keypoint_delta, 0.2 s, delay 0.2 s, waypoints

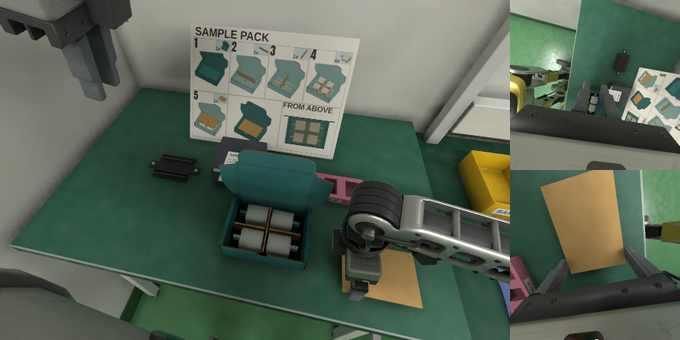R 193 501 161, 16 99 -3, -20 0 -98, 101. L -177 163 260, -20 98 5, 21 -1 98, 19. Base. Head 17 52. Camera 535, 0 78 62, 100 0 0

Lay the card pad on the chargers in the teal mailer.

R491478502499500496501500505
